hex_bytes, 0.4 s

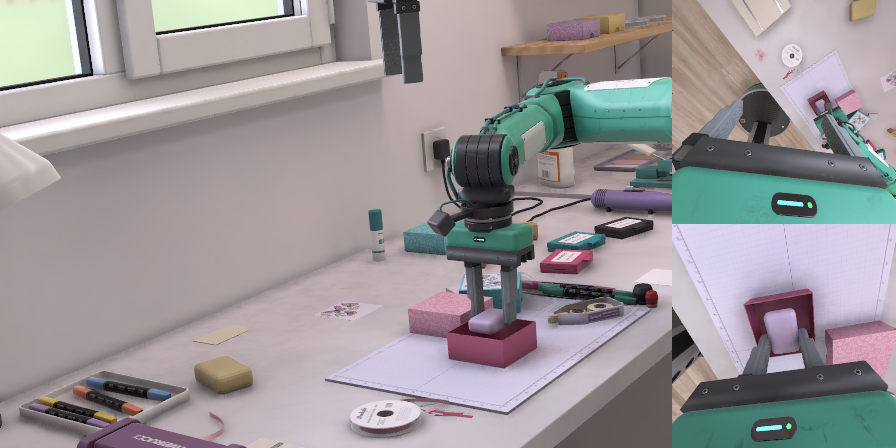R 171 469 1468, -1 100 -1, -78 0 62, 39. L 63 108 1247, 0 100 0, -13 0 99, 110. Camera 532, -2 22 98, 100 10 0

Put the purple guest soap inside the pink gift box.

7FB7FE99280B7FB7FF8E28017FF800800800800000
